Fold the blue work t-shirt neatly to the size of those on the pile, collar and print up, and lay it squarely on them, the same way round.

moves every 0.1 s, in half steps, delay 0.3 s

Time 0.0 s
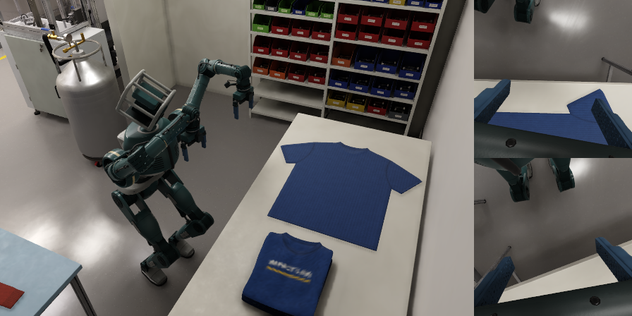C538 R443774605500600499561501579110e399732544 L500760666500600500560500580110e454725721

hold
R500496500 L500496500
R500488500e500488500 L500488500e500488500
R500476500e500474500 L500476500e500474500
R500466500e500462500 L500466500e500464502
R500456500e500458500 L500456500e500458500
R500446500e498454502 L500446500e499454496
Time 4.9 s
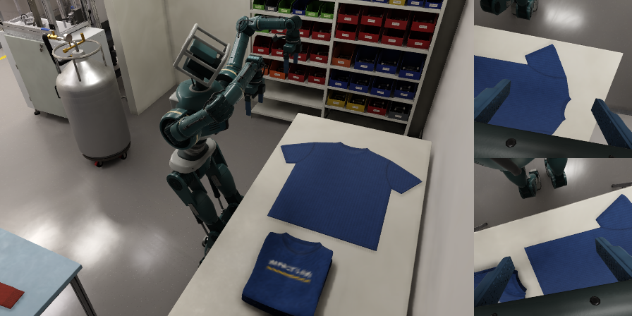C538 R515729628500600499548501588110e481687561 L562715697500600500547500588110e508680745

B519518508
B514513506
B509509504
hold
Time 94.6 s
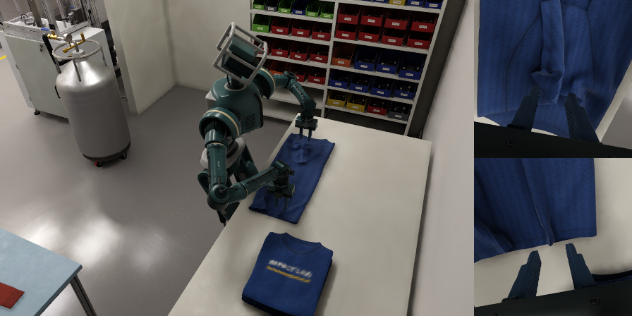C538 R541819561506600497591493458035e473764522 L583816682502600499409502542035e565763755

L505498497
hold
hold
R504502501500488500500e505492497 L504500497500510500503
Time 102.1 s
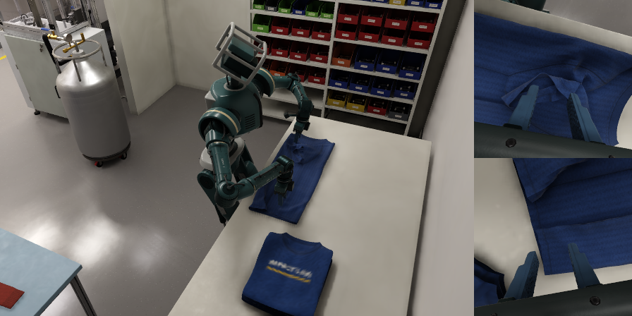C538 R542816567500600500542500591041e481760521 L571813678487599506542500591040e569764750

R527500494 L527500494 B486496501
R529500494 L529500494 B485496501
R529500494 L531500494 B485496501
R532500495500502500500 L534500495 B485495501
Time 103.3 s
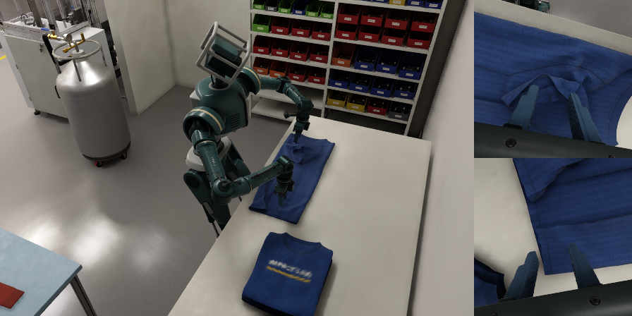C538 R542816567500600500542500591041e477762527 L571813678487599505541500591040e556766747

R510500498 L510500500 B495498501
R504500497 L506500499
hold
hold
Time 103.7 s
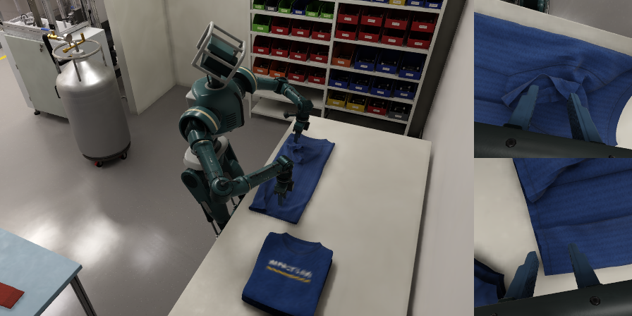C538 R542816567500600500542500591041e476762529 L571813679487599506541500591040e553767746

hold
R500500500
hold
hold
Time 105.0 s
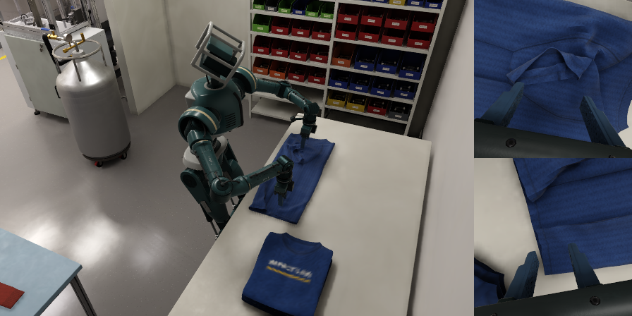C538 R542816567500600500542500591041e475762529 L581815672492600504542500591076e556769739

L522526489497500495503
L517532492
L515536493499500496500
L511538496
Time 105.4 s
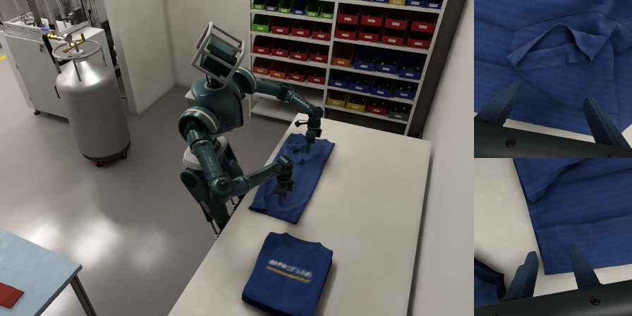C538 R542816567500600500542500591041e475762529 L589820668497600501542500591087e557771735

L509538496
L505536497498500498500
L502532498
L493520504500500498500
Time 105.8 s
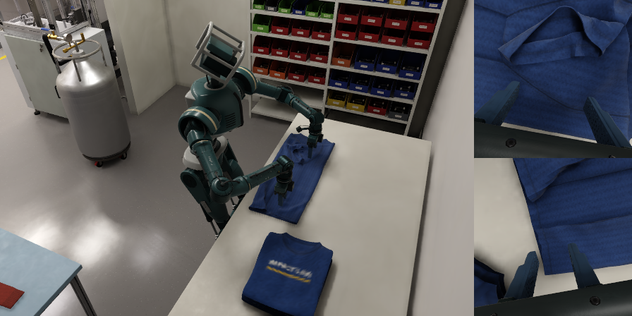C538 R542816567500600500542500591041e475762529 L592827667499600501542500591087e556774733

L485506507
L482500510
L480498510
L477500509
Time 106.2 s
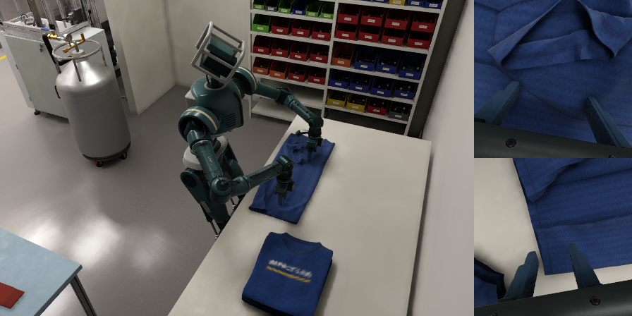C538 R542816567500600500542500591041e475762529 L591834667500600500542500591087e555776733

L478500511
L476500511500500498500
L476500511
L476500511
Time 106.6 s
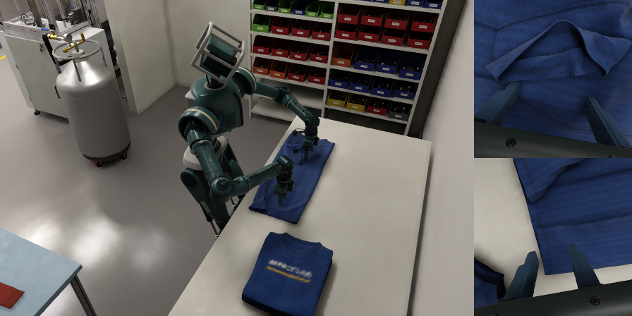C538 R542816567500600500542500591041e475762529 L587833669500600500542500591087e553776736

L474500512
L474500513500500498500
L472500514
L472500512498500498500
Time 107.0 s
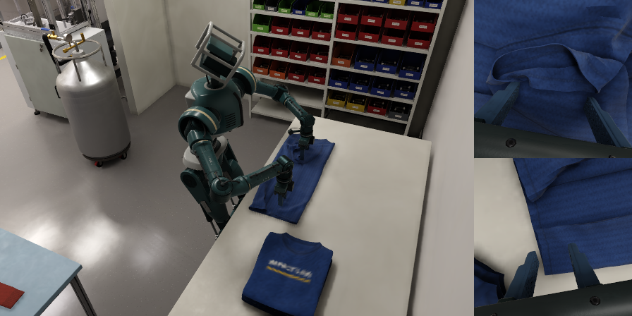C538 R542816567500600500542500591041e475762529 L582833671501600500542500591087e551775740

L472500512
L472500512500500498500
L472500512499500496500
L472500514
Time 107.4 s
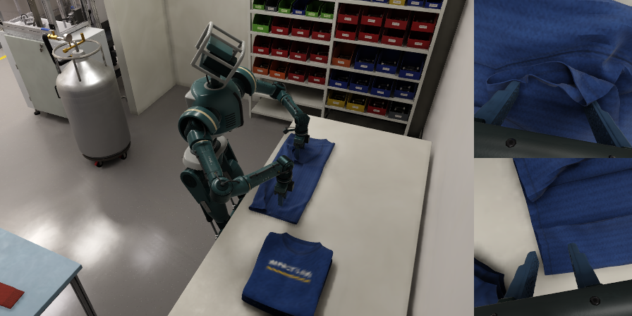C538 R542816567500600500542500591041e475762529 L576833674503600499542500591087e548774745

L472498514497500496500
L474498512497500495500
L473498510497500495500
L474498512499500496500
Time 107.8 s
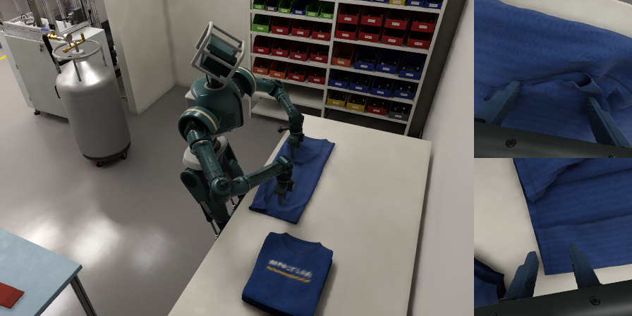C538 R542816567500600500542500591041e475762529 L570833677505600498542500591087e546772749

L474498512499500496500
L476498511497500495500
L475498509
L477498509497500496500
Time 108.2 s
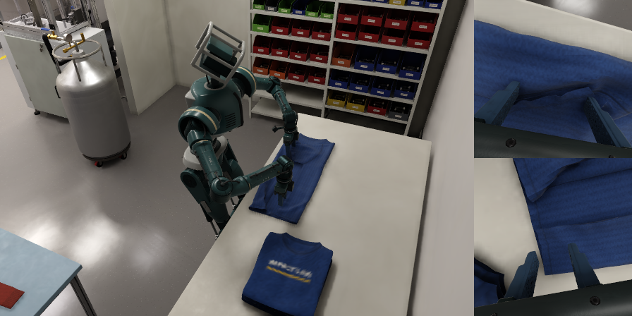C538 R542816567500600500542500591041e475762529 L564833679509600496542500591087e543770754

L479498508497500496500
L480498510499500496500
L481498508499500496500
L483498508499500496500
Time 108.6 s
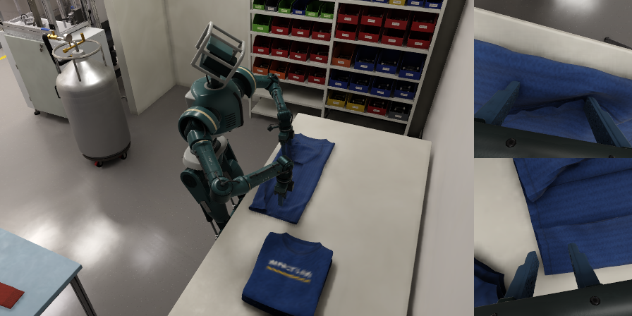C538 R542816567500600500542500591041e475762529 L559832681512599494542500591087e540767758

L483496506498500498497
L490490502500500500500
L497480496503500504494
L500470490504500507500
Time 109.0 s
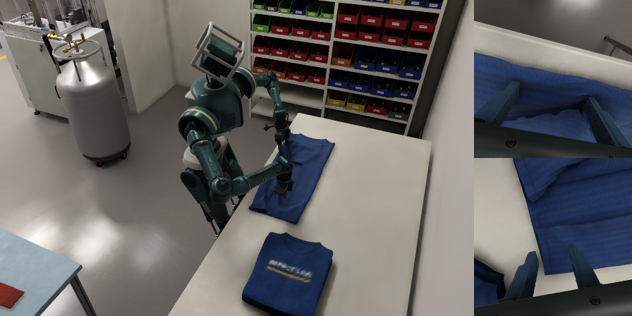C538 R542816567500600500542500591041e475762529 L555832683515599493542500591087e538764760

L500462488504500509492e520498486
L500458488504500511500
L501456487504500511494
L501458487504500511500
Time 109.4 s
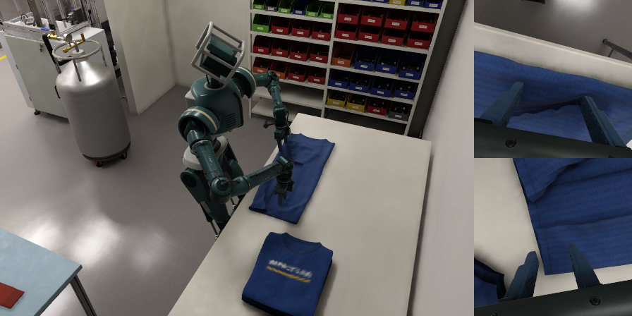C538 R542816567500600500542500591041e475762529 L554827682512599495542500591074e539764760

L500462488506500509496
L500468490504500507500
L500476492504500507500
L499486496
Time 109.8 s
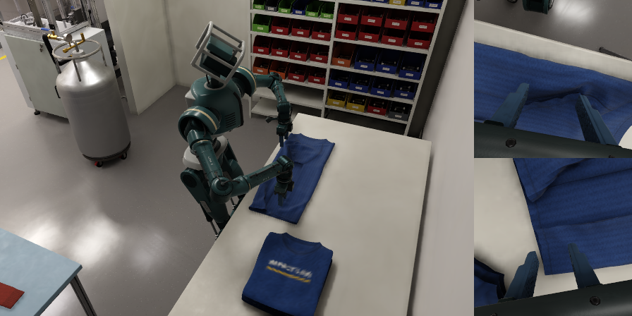C538 R542816567500600500542500591041e475762529 L554818679504600498542500591060e544764756

hold
hold
hold
R504500497 L495500485
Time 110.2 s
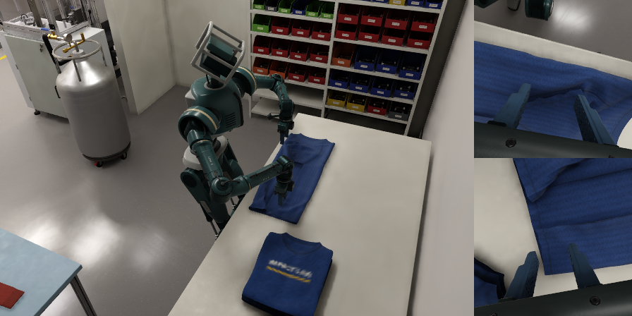C538 R542816567500600500542500591041e475762529 L554813678500600500542500591060e547765752

R507500496 L488498470
R511500494 L484498460
R513500493 L482498455500500500497
R515500493 L479498447e527530441
R516502490500500500503 L476498442500500500496e534516438
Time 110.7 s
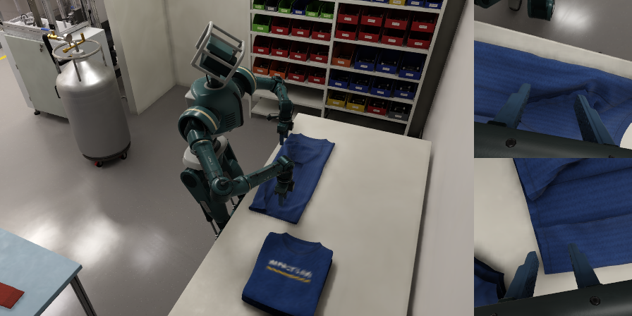C538 R543816566500600500542500591041e476762530 L553813675500600500542500591060e548768749

R516502490 L473498436e541504430
R516502490 L472498432e542496424
R516504490 L471498428e542490418
R518504490 L468498425498500500497e539484412
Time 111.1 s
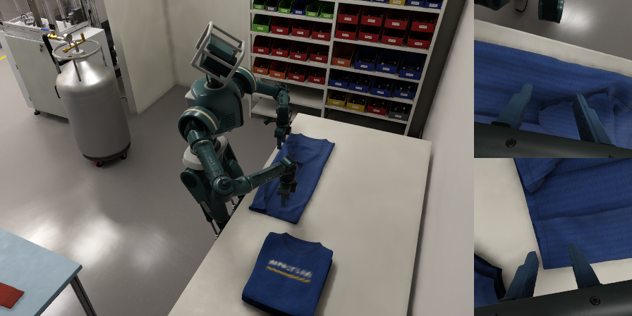C538 R545816565500600500542500591041e478762530 L549813666500600500542500591055e554774737

R516504490 L467498421e536480409
R514504491 L467498419e527480405
R515504493 L467498419500500502500e517486403
R513504493 L465500417e512478401
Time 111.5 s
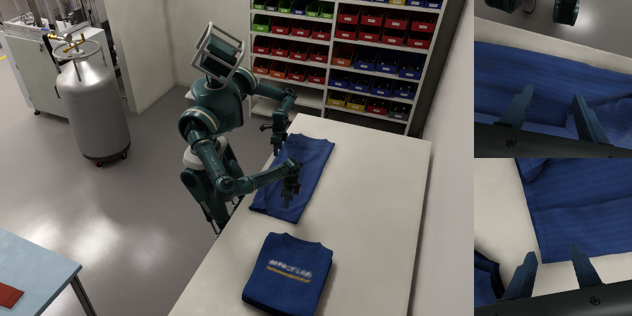C538 R549817563500600500542500591044e480762531 L542812649500600500542500591052e563772720

R509506496 L465500417e503484403
R507506496 L467500419498500500496
R505508497 L465502419
R504508497 L467504419
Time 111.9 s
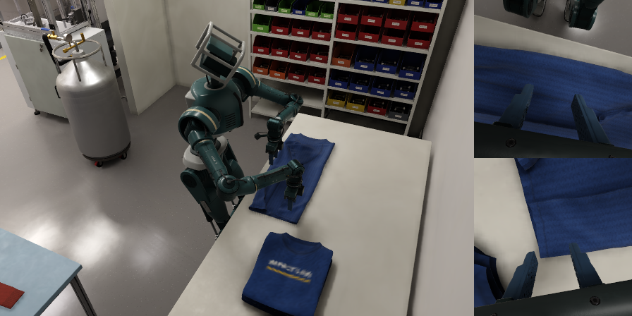C538 R552817561500600500542500591044e482762532 L535812631500600501542500591052e567768698

R502508500 L467510421
R502510500 L471516426
R502512500 L471520430
R502512500 L472522432
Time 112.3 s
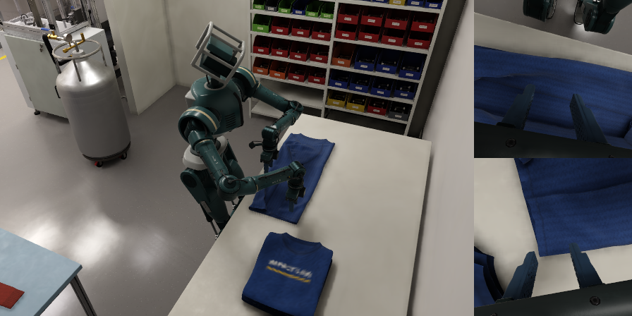C538 R554819560500600500542500591044e483762533 L528813614500600500542500591048e564768679

R500512500 L473524436500500500497
R500512498 L476524442
R500512498 L479524447
R502512500 L480524451e470496461
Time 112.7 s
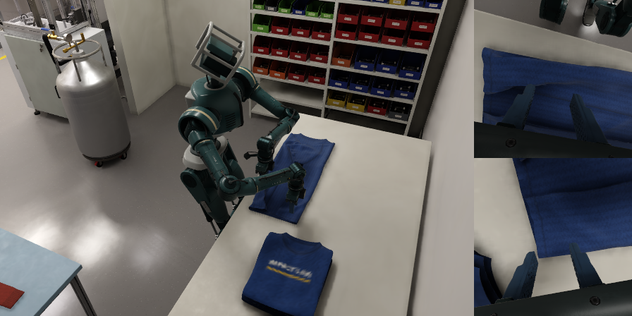C538 R554821560500600500542500591044e483763533 L521817599500600500542500591048e556770665

R500510502 L481520455
R500510500 L484518460
R500508500 L485518468
R500506500 L490514473
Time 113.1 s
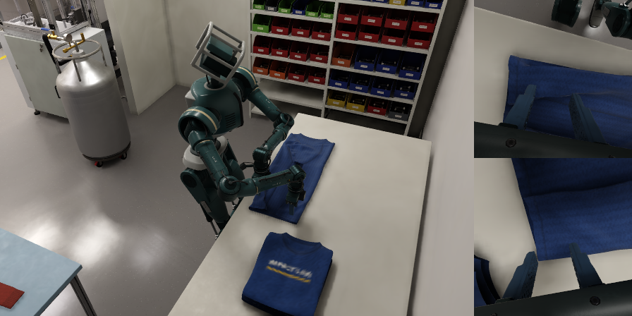C538 R554824560500600500542500591044e483764534 L517822587499600501542499591045e549770655

R500504500 L494508483
hold
hold
hold
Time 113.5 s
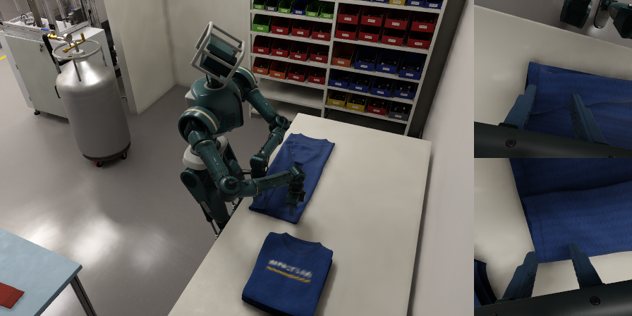C538 R554825560500600500542500591044e483765534 L514825580500600501542500591045e543770649

R500506500 L500504500
R500512500 L500510500
R500516500 L500516500
R500520500 L500520500
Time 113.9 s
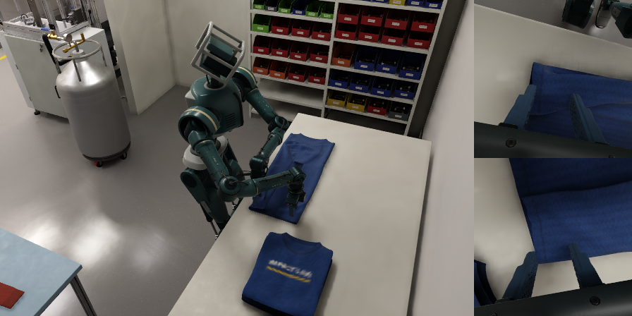C538 R554826560500600500542500591044e483765534 L513826579500600500542500591045e542770649

R500522500 L500524500
R500524500 L500524498
R500524500 L500522498
R500522502 L500522500500500500497
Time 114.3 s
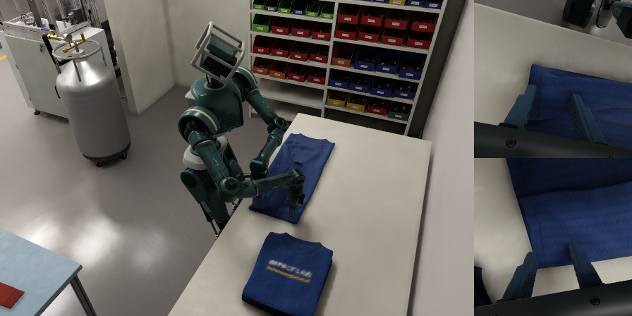C538 R554829560500600500542500591044e483766535 L513829579500600500542500591045e541771649

R500518502 L502518500500500500509
R500514500 L502514500
L500508500
R500504500
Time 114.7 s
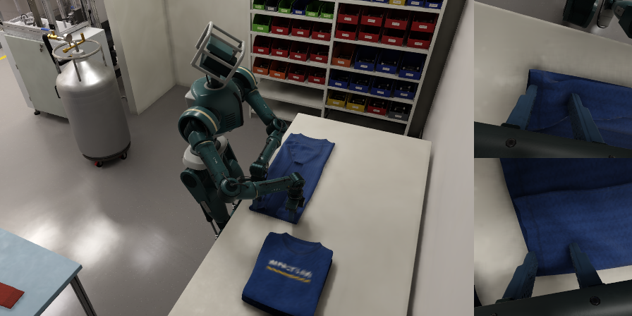C538 R554834560500600500542500591044e483769536 L513834579500600500542500591043e540773649

hold
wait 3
R500504502500500500496 L500504502500500500495
R503504504500500500490 L503504504500500500490
R503504504 L503504505
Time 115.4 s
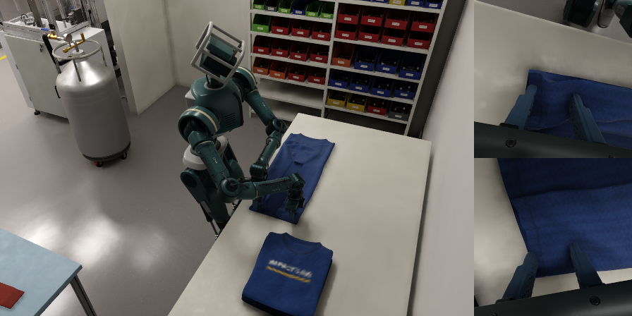C538 R554835560500600500542500591044e483769536 L513835579500600500542500591044e539774649

R501504504500500500494 L503504505500500500493
R501504504 L503504505
R501506506502500500494 L503504505500500500494
R501506506 L503504505
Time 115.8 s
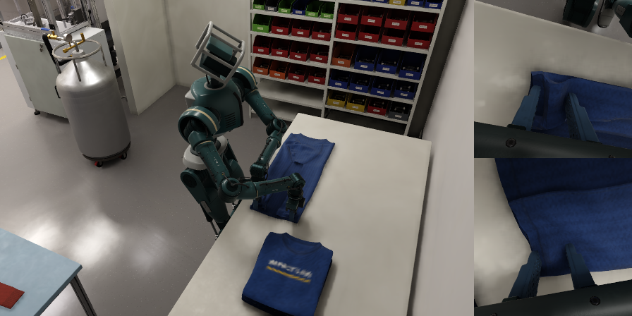C538 R555835561500600500542500591034e483769537 L514835579500600500542500591035e540774649

R501506506500500500494 L503504505500500500494
R501506506 L503504505
R501506506500500502493 L503504505502498500493
R503506505 L503506505
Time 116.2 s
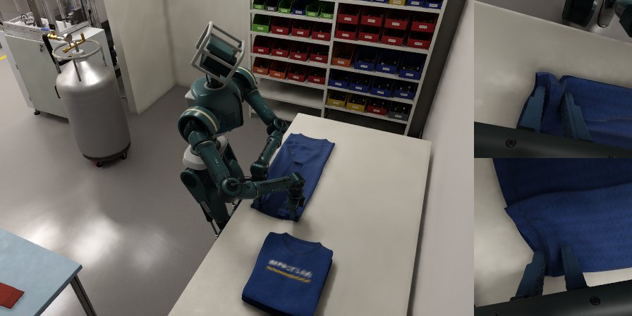C538 R555835562501600500542500591019e484769537 L514835580500600500542500591019e541774650

R503506505502500500496 L503506505500500500494
R501506506 L504506507
R501506504 L504506507502500500495
R501506506 L504506507502500500495
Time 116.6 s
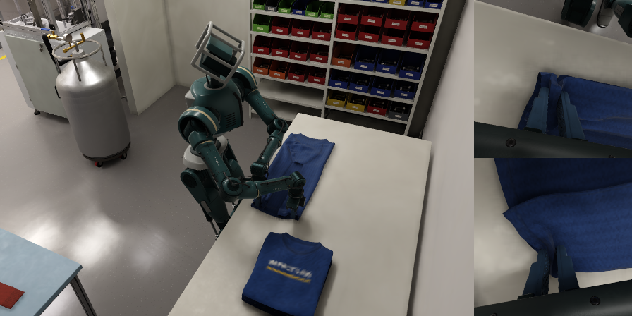C538 R556835563500600499542500591009e485770538 L514835581500600500542500591012e541774651

R501506506 L503506505502500500495
L505506505502500500495
hold
L503506504
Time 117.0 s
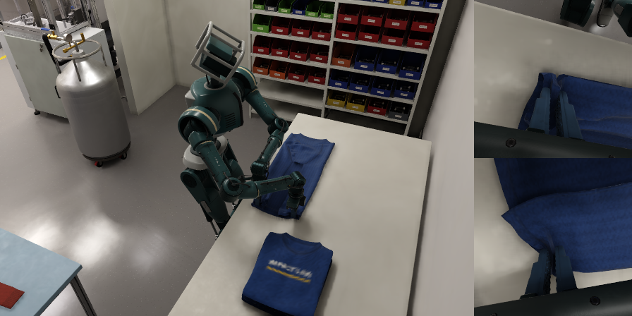C538 R556835563501600500542500591009e485770538 L515835582500600500542501591009e542775652

R500506502500500502500
hold
hold
hold
R498498502 L503500504
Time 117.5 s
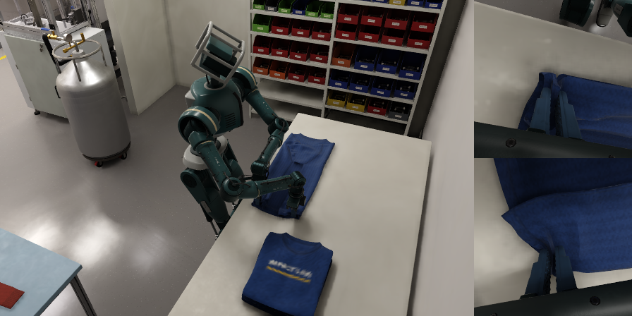C538 R556835564501600500542500591009e485770538 L515835582500600500543500591008e543775652

R498490502 L503492504
R500482502 L503484505
R503476504 L503476505
R503472504 L503472504e512484500
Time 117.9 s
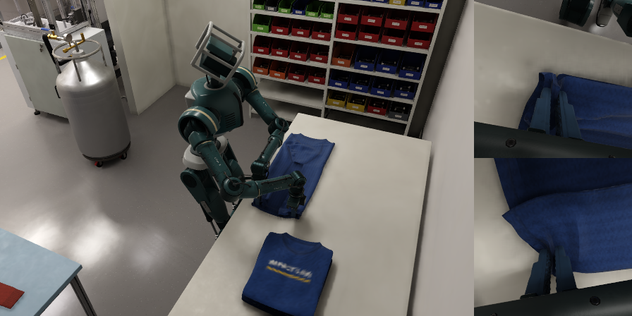C538 R556835564500600500542500591008e485770538 L515835582500600500542500591008e543775652

R503470505 L503470504
R503468505e505482495 L503468505
R504464509 L504464507
R504462509 L504462511
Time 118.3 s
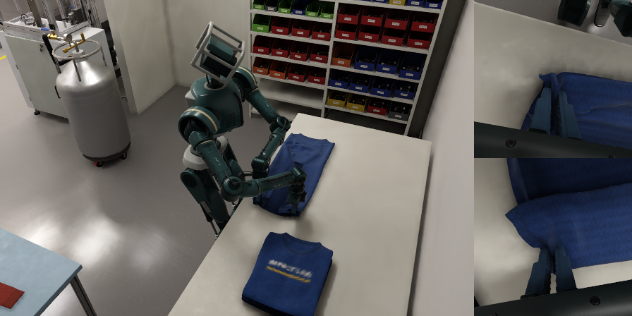C538 R556830565500600500542500591008e486768537 L516830583500600500542500591007e545773653

R506460511 L504460511
R506458511 L506458511
R507458513 L504458511
R507456515 L507458515
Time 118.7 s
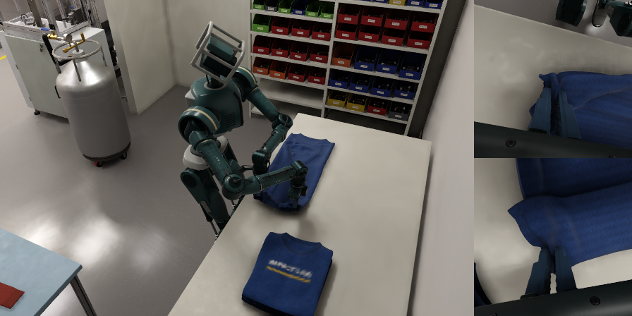C538 R557822567500600500542500591008e487765537 L516822585500600500542500591007e547770653

R508458517 L508458517
R510458518 L508458519e520480510
R510458520 L510456520e524468509
R511458522 L511456522e527460511
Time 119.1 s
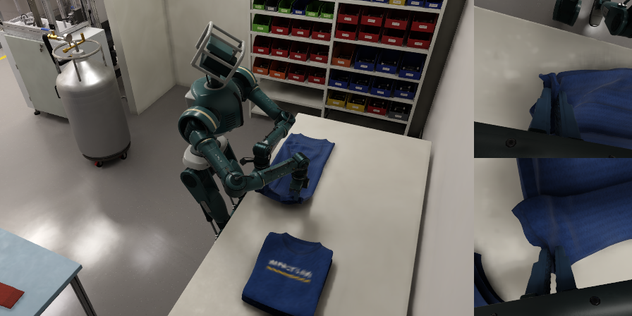C538 R559813570500600500542500591008e489762537 L518813588500600500542500591007e550767655

R511458524 L509458525e525462513
R511460524 L509462525e526464517
R513462524 L511462524e526460519
R513464524 L511464524e522466518
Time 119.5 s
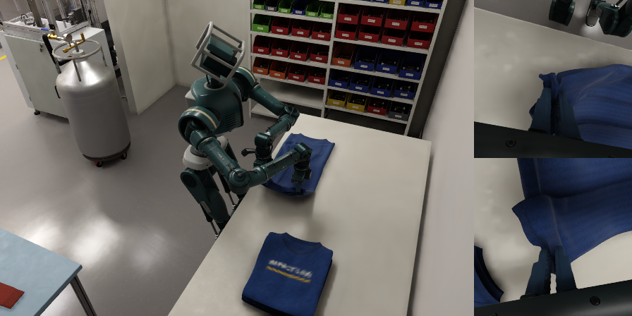C538 R560805573500600500542500591008e493759538 L520804592500600500542500591007e555761657

R513466524 L511466524e518476519
R511470524e519480512 L511470524e518472519
R511472522e518470507 L509472523e516462519
R510476520e515466505 L508476521e513468516
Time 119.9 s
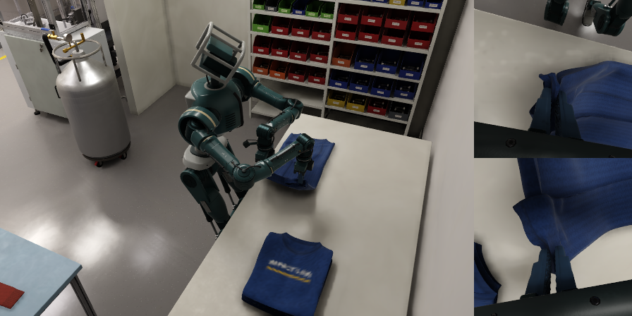C538 R563795579500600500542500591008e498755541 L522795598500600500542500591007e561753661

R510478516e514476507 L508478519
R510480516e512486510 L507480515
R507484515 L507484513
R504492507 L504492507
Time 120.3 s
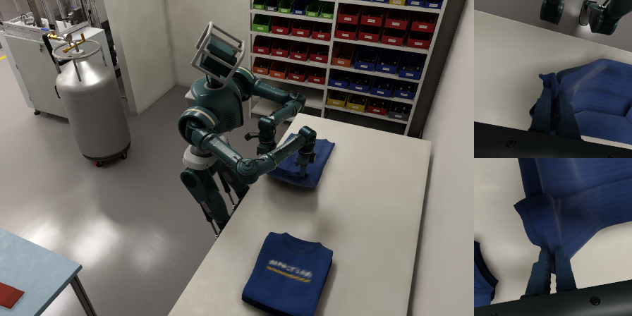C538 R565790583500600500542500591008e502750543 L524790602500600500542500591007e564746665

hold
L500500500
hold
hold
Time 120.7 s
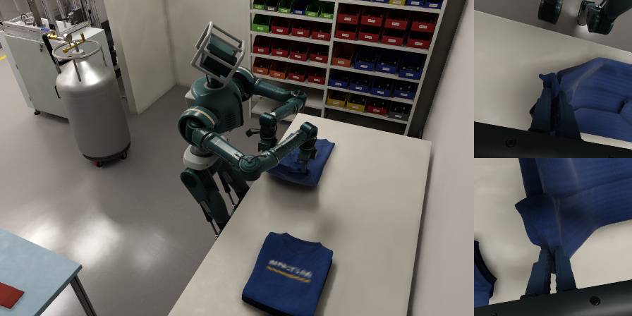C538 R567787586500600500542501591008e504747545 L525787605500600500542500591007e566745667

hold
B500501500
B500504500
B500507500
B500511500
B500516500
B500520500
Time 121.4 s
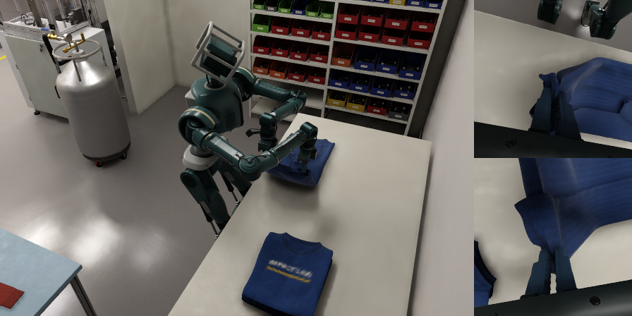C538 R567787586500600500542500591008e505747545 L525787605500600500542500591007e566745668

B500523500
B500526500
B500529500
B500531500
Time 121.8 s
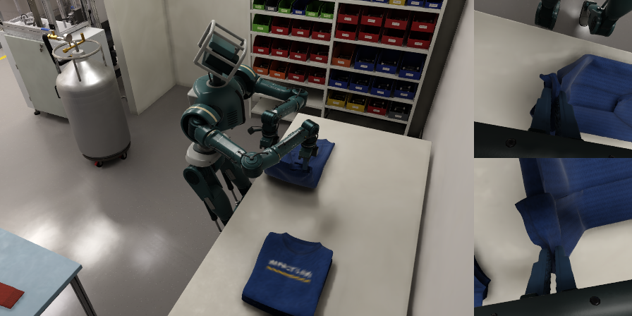C538 R569787592500600500542500591008e507748551 L528787611500600500542500591007e568745673

B500533500
B500536500
B500537500
B500538500
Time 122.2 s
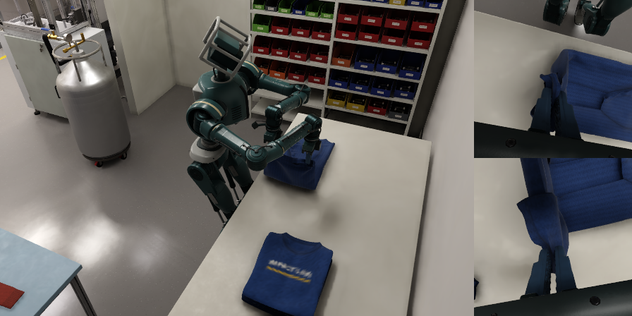C538 R574787602500600500542500591008e512748562 L532787620500600500542500591007e574745684

B500539500
B499539500
B499539500
B500538500
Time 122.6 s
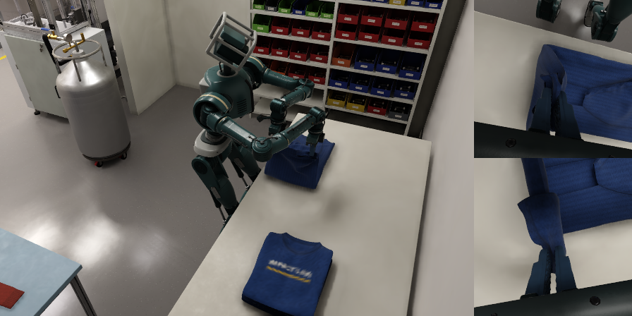C538 R581787618500600500542500591008e519747576 L540787636500600500542500591007e580745699

B500537500
B500536500
B500534500
B500532500
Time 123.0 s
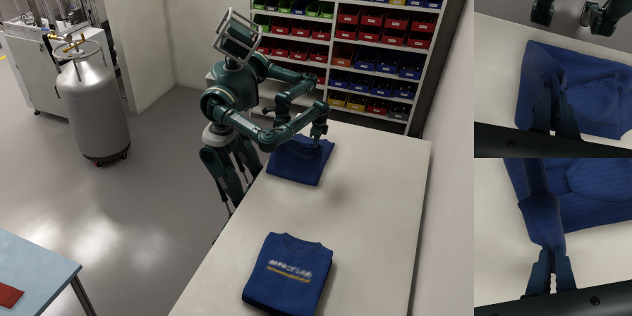C538 R587787631500600500542500591008e526747592 L546787650500600500542500591007e587745714

B500529500
B500526500
B500523501
B500519500
